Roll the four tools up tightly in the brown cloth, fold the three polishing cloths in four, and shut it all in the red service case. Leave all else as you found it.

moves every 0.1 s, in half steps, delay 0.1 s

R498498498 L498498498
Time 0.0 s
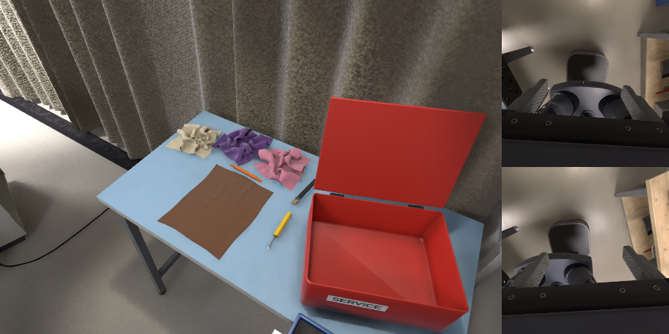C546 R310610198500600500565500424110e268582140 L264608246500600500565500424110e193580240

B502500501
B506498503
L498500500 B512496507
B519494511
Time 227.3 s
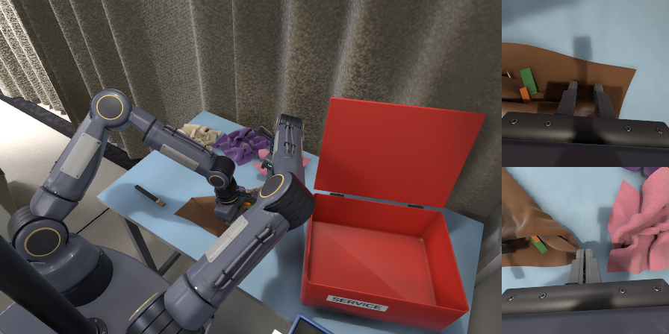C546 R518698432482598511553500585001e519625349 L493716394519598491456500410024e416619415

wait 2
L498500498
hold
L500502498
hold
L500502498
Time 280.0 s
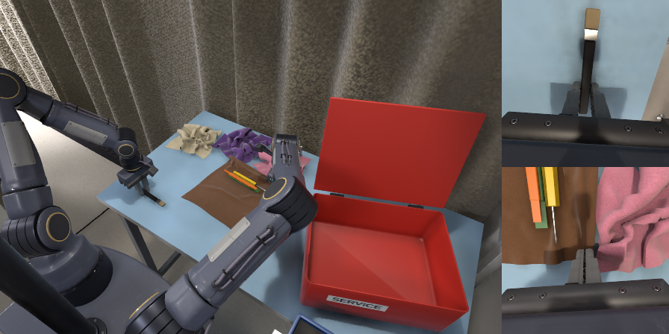C546 R527713435498598522553483583001e521628349 L409717429501600500442500419015e356603411

hold
hold
hold
L500500498500500500496
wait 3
L500494498
L502486498
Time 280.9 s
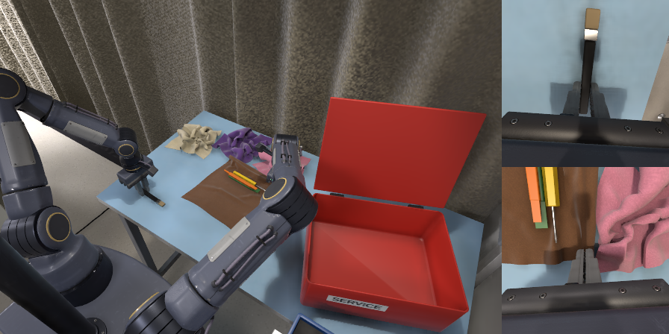C546 R527713435498598522553483583001e521628349 L409717429501600499441500419013e356603411

L504474499
L508464501502498502500
L518458501
L533460502
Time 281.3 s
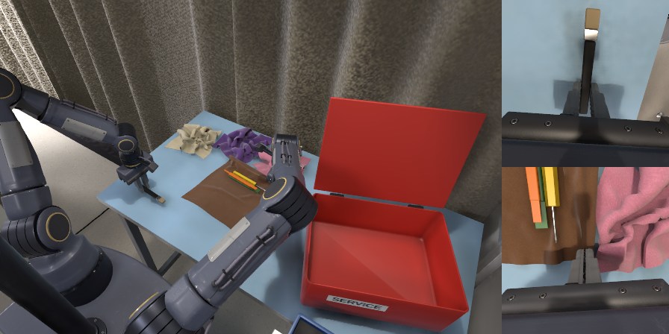C546 R526713435498598522553483583001e521628349 L410711430500600500441500419013e355601408

L552468509
L573478514
L590486517
L596492516
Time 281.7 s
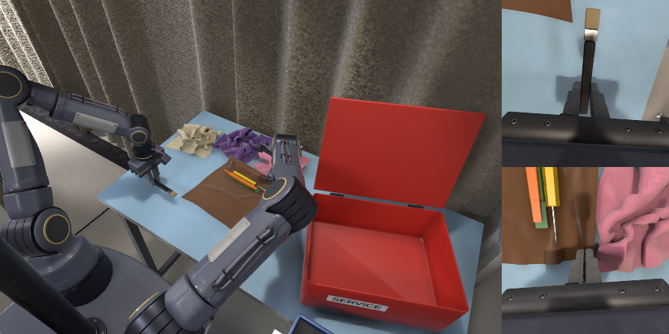C546 R527713435498598522553483583001e521628349 L425705433500600500441500419013e363603412

L600492517500502500500e567540547
L600492517
L601494519
L601494519
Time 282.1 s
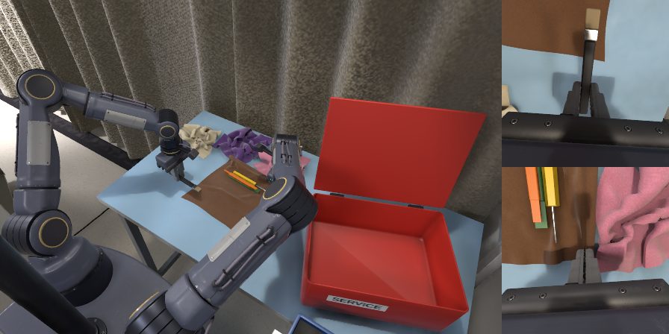C546 R527713435498598522553483583001e521628349 L446704437499600500441499419013e378610420

L603494519
L600492517502502498500
L600492517
L599494519
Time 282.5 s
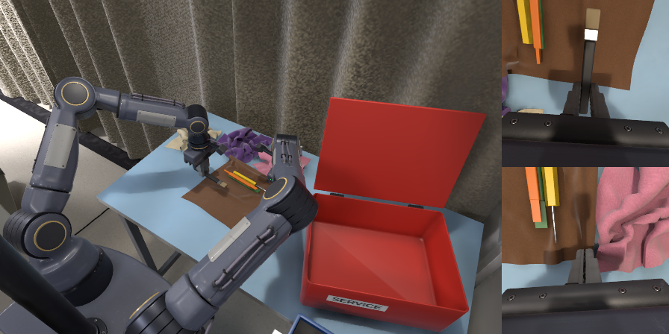C546 R527713435498598522553483583001e521628349 L464703440500600500440500420013e391616423

L593498518
L584500516
L569506512
L557512510
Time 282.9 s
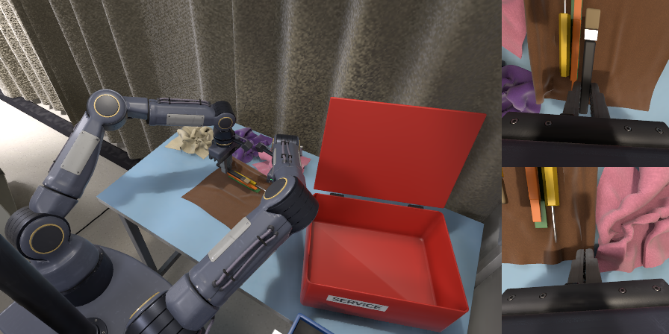C546 R527713435498598522553483583001e521628349 L485703444500600500440500420013e411627422

L540518509
L527522505
L513522502
L504518499
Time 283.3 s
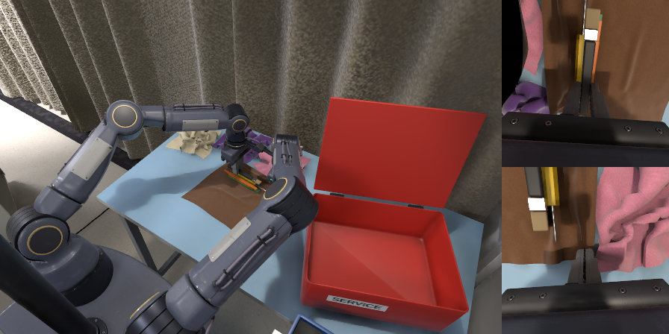C546 R527713435498598522553483583001e521628349 L491708446500600500440500420013e418632421

L498512500
L498508500
hold
hold
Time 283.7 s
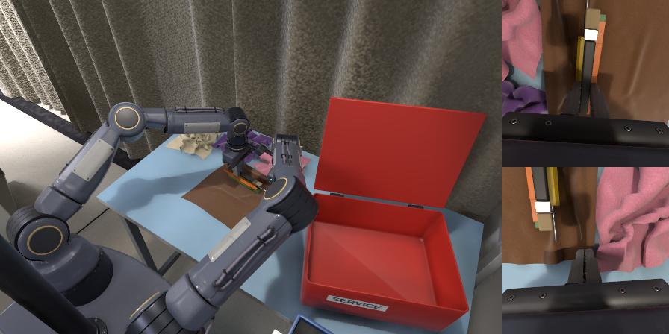C546 R527713435498598522553483583001e521628349 L492710446500600500440500420013e419634421

hold
hold
hold
L496498499
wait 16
L497500496
L497502496
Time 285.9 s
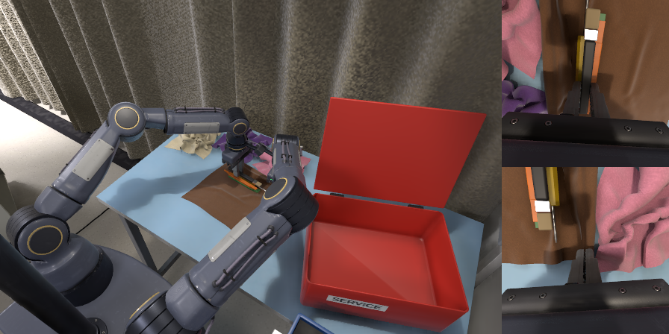C546 R527713435498598522553483583001e521628349 L491710446500600500440500420013e418633421

L497504496500502500500
L500506498
L500506498
L500504498
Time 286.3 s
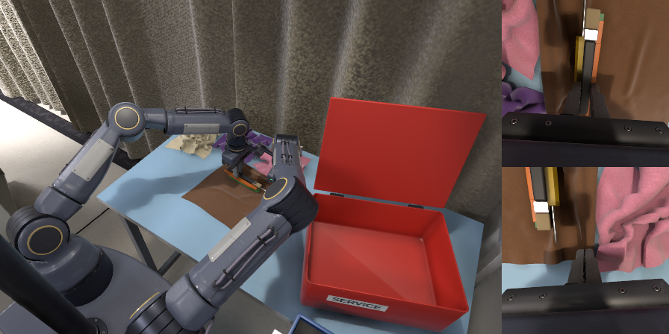C546 R527713435498598522553483583001e521628349 L491711446500600500439500420013e419634421

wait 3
L498498498
L498498498500500500510
L498498498500500500509
hold
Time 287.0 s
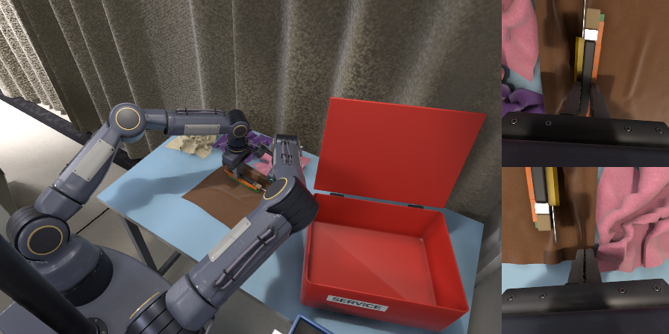C546 R527713435498598522553483583001e521628349 L491712445500600500439500421013e419634421

hold
hold
hold
hold
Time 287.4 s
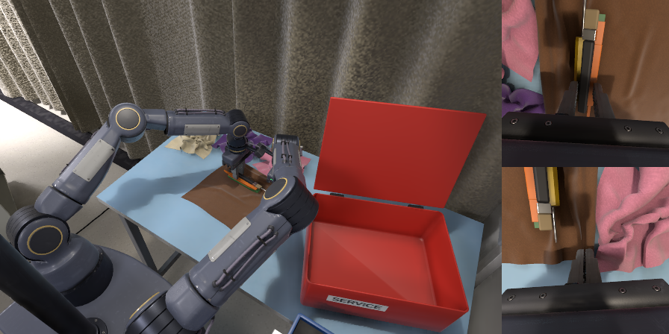C546 R527713435498598522553483583001e521628349 L491711445500600500439500421022e419634421

hold
hold
L498496498
L498492498
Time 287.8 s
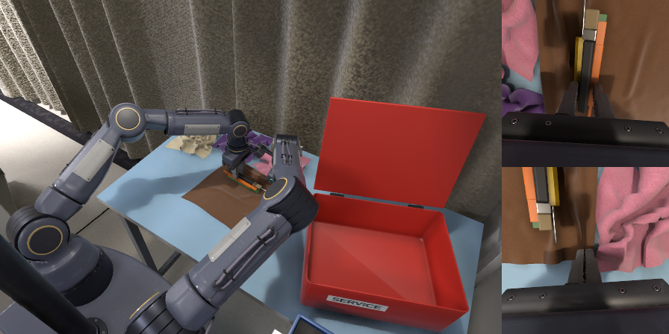C546 R527713435498598522553483583001e521628349 L491711445500600500439500421022e419634421

L498486498
L496480501
L491478508500500498500e489500506
L487478517499500496503
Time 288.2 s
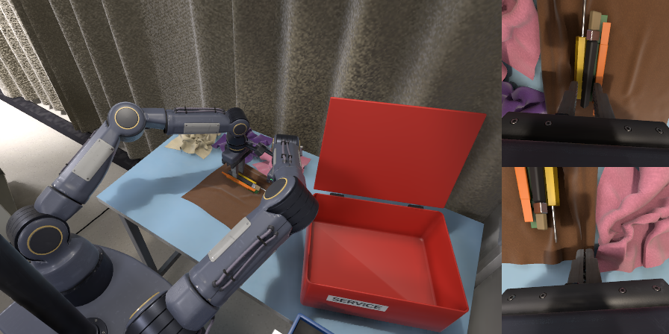C546 R527713435498598522553483583001e521628349 L491709446500600500439500421022e418633421

L479482528501500496500
L474484537501502494504
L469492546503502491500
L466494551502502489500
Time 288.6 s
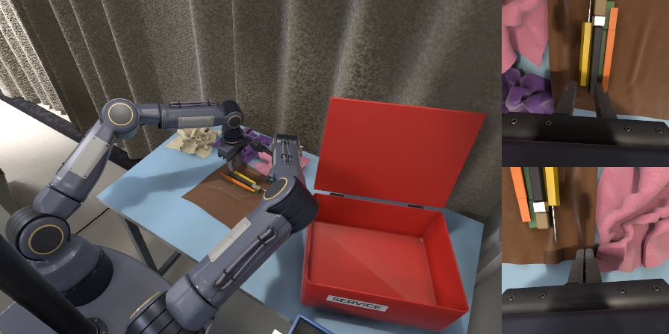C546 R527713435498598522553483583001e521628349 L488706451503600500439502421026e413632423

L469496546503502491500
L472496537501502494500
L480496528501500494500
L487496517
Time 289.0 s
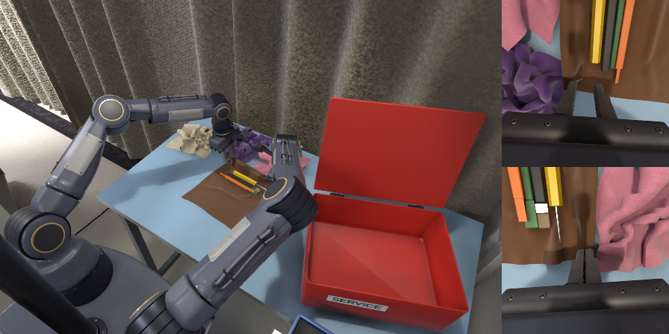C546 R527713435498598522553483583001e521628349 L482705460509600502438507422026e406631427

L493498505
hold
hold
hold
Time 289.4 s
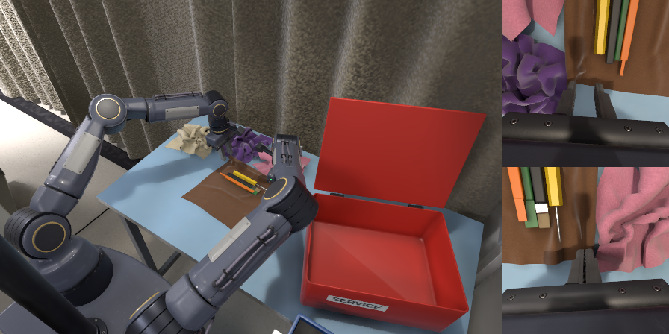C546 R527713435498598522553483583001e521628349 L480705463511599502438508422026e405631427

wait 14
L508500490500500502500
L517502481501498504500
L530504464499496508500
L537506457498494511500
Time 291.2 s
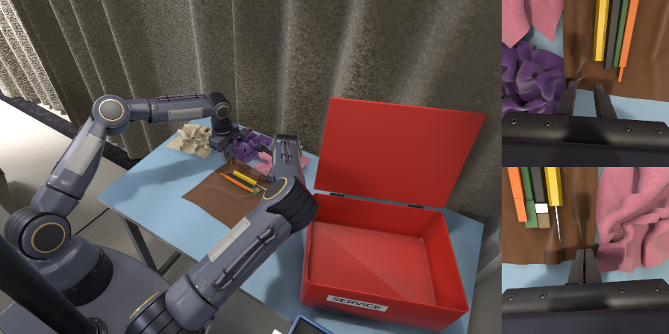C546 R527713435498598522553483583001e521628349 L483705459508600502439506421026e409632426

L542508452498496511500
L537510457498496511500
L529514467
L519520478501498504500
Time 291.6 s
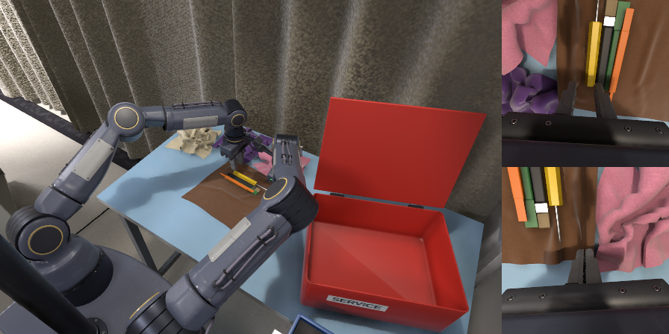C546 R527713435498598522553483583001e521628349 L492708451501600500441500419026e419635421

L508522488
L503520493
L500516498
L500512502
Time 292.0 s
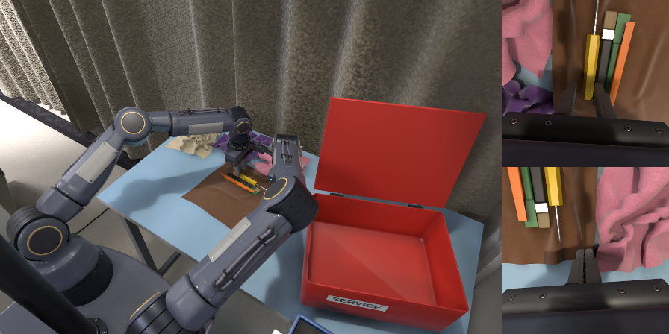C546 R527713435498598522553483583001e521628349 L493712450500600501442500419026e421637421

L501508504
L503504506
L503504504
L503502504
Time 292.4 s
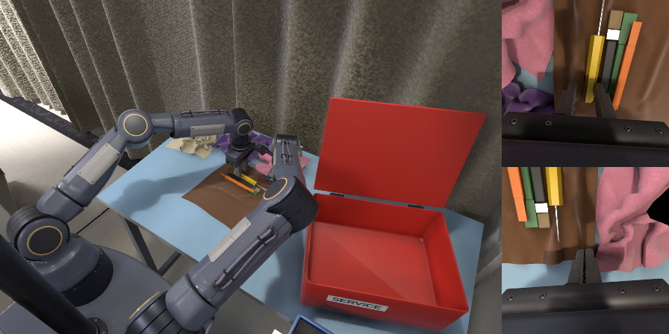C546 R527713435498598522553483583001e521628349 L494714451500600501442500419026e423639421

L500504502
L498506500
L498506498
hold
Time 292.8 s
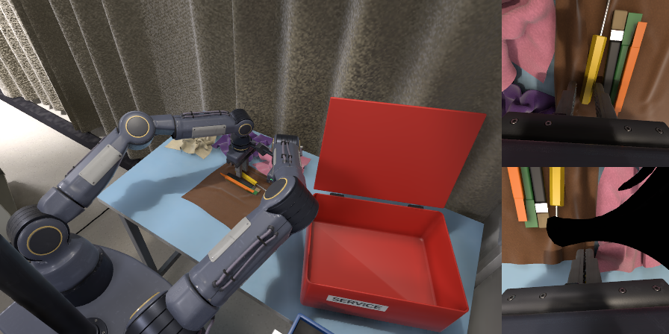C546 R527713435498598522553483583001e521628349 L494715451500600501442500419026e423640421

hold
L498500498
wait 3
L498498498500500500495
L495498497
L495498497498500498500
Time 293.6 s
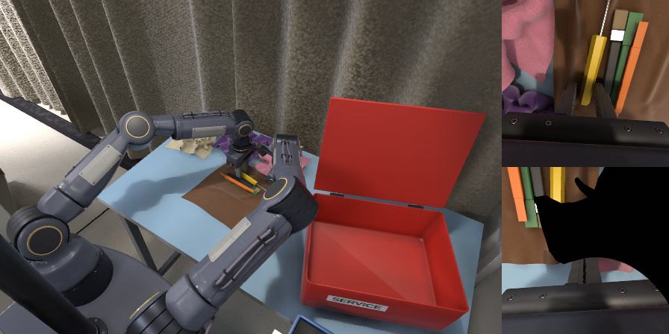C546 R527713435498598522553483583001e521628349 L494715451500600501442500419026e423640421

L495496497
hold
L498498498500498500495
L498498498
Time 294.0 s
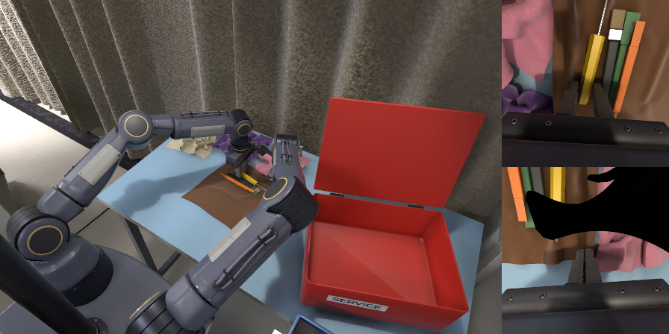C546 R527713435498598522553483583001e521628349 L494715451500600500442500419018e422640421

L498498498500500500495
hold
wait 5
L498496498
L498494498
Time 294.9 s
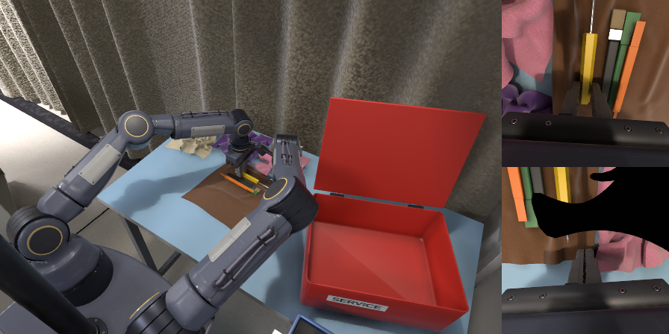C546 R527713435498598522553483583001e521628349 L494715451500600499442500419017e422640421

L497488496
L497484496e498502502
L495482495
L492482491
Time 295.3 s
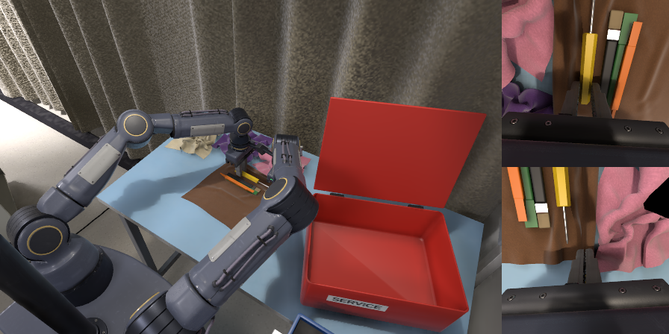C546 R527713435498598522553483583001e521628349 L494713450500600500442500419017e422639421

L489484486
L487488482
L484494480
L484496480
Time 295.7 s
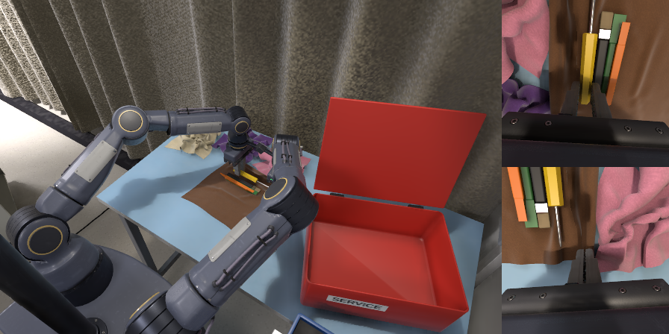C546 R527713435498598522553483583001e521628349 L492710448500600500442500419017e418635422

L489498486
L492498489500500502500
hold
hold
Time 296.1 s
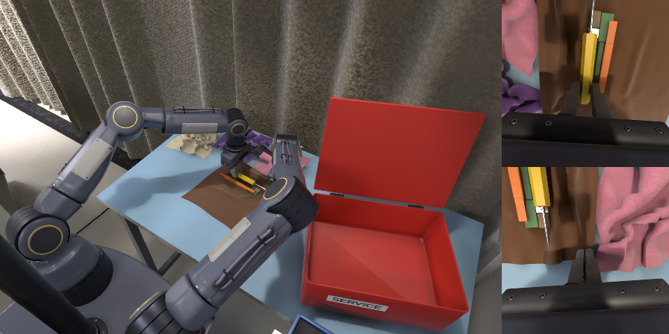C546 R527713435498598522553483583001e521628349 L490710445500600500442500419017e417633422

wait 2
L496500499
L496502499
L494504499502500498507
L494506499
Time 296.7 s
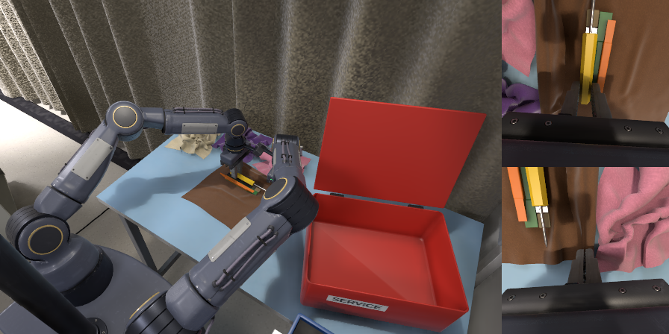C546 R527713435498598522553483583001e521628349 L490711445500600500442500419017e417633422

L494504499
L496504499
hold
hold
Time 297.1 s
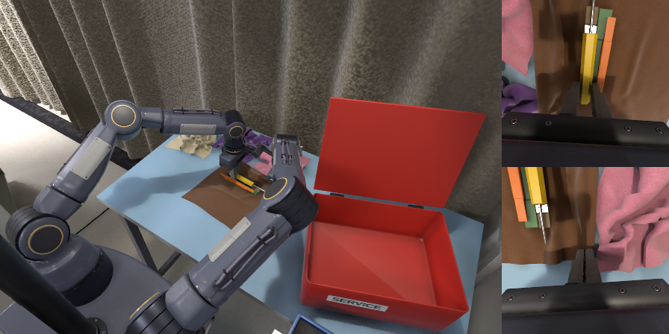C546 R527713435498598522553483583001e521628349 L489712445500600500442501419017e416633423

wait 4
L498498498500500500510
L498498498500500500507
hold
hold
hold
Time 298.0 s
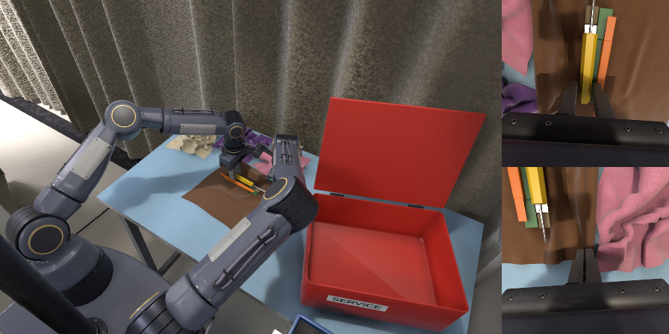C546 R527713435498598522553483583001e521628349 L489712445500600500442500419024e416633423

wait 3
L498496498
L498494498500500500513
L499488496
L499486496500500500528
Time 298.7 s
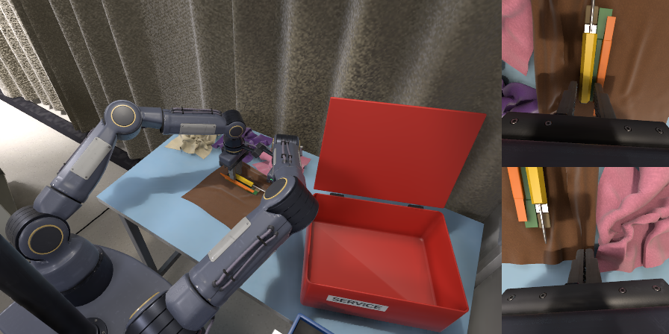C546 R527713435498598522553483583001e521628349 L489711445500600500442500419024e416632422

L501484494
L502486489
L504490487
L504494487
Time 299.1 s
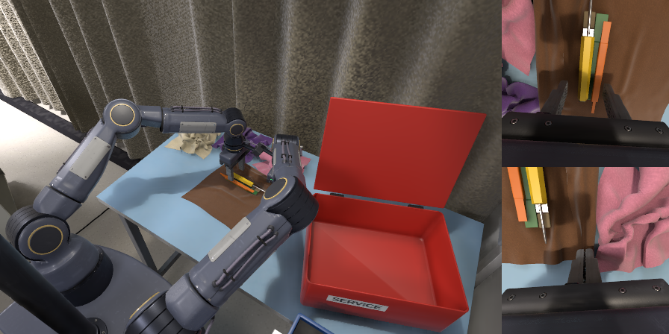C546 R527713435498598522553483583001e521628349 L490709443500600500442500419052e416631422

L504496489
L503498491
hold
hold
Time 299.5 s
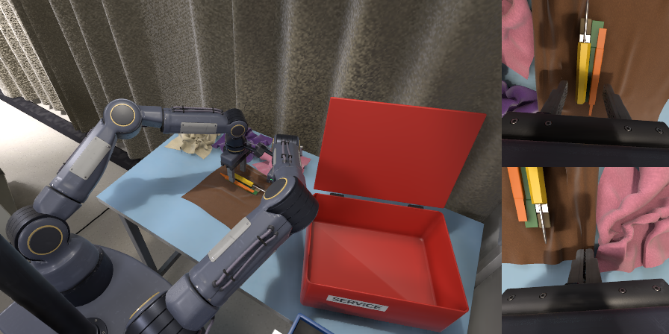C546 R527713435498598522553483583001e521628349 L490708442500600500442500419052e417631421

L498498498
hold
L498498498500500500497
L498504498
L499510496
L499518496498502500500
L499522496498502500497
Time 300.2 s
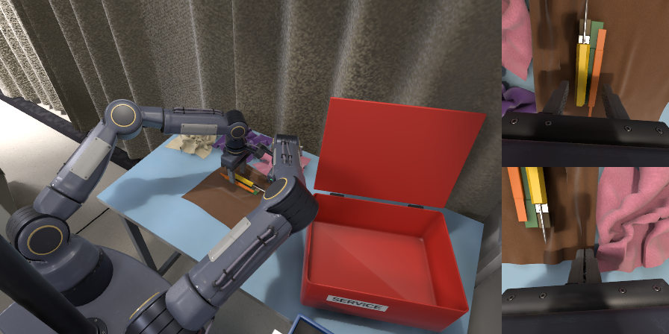C546 R527713435498598522553483583001e521628349 L491710441500600500442500419049e417632421

L498524498
L498520498
L498516498
L500512498
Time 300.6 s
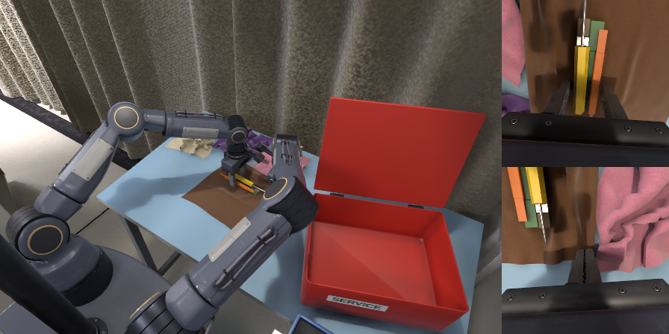C546 R527713435498598522553483583001e521628349 L491715441500600499441499419046e418634422

hold
hold
L498498498
hold
L498498498500500500497
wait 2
L498500498502498500500
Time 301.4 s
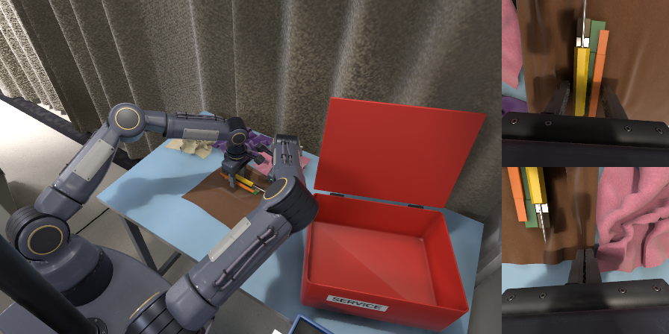C546 R527713435498598522553483583001e521628349 L491716441500600499441499419046e418634422

hold
L498498500500500500497
hold
L498500498500500500497
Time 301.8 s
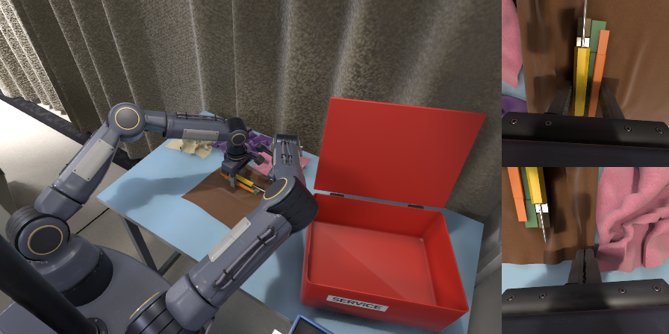C546 R527713435498598522553483583001e521628349 L491716442500600500442500419040e418634422

hold
L498498498502500500497
hold
L500498498500500500497
